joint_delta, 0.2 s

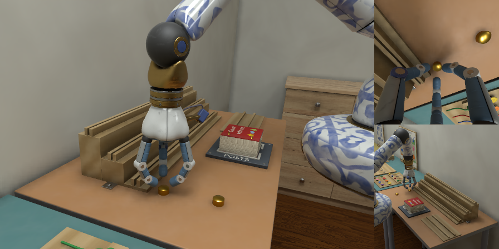R joints -7 52 38 94 -41 47 -56, 481 279 35, 1 0 -100, -49 87 0, 29, tips 0 -24 146, 18 11 145, -19 11 145. Torso joints 499. Base. Camera 277 701 301, 34 -89 -31, -93 -37 5

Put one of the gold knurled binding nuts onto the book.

R498512493503494483503501t500499501i503502502m497501502 B500500500
